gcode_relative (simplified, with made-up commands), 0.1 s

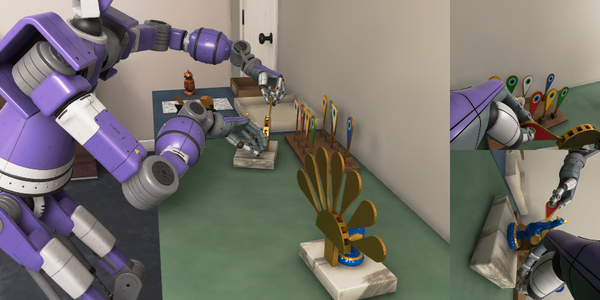R 488 149 877, 73 -14 -67, 37 90 22, 3, tips 15 37 124, 21 57 126, 4 55 124, -12 57 122. L 523 360 966, 3 -71 -70, -100 1 -6, 0, tips 15 -39 124, 23 -54 126, 5 -53 125, -10 -43 55. Base. Camera 542 -1119 1371, -11 93 -36, 99 11 -2

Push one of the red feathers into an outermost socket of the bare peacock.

T1 G91 G1 X0.0 Y0.0 Z0.0 A0.0 B0.0 C0.0 S4.1
T2 G91 G1 X0.1 Y1.2 Z0.9 A0.0 B0.0 C0.0 S1.6
T2 M100 (thumb) -0.1 0.9 0.1
T2 M100 (index) -0.3 -1.0 0.1
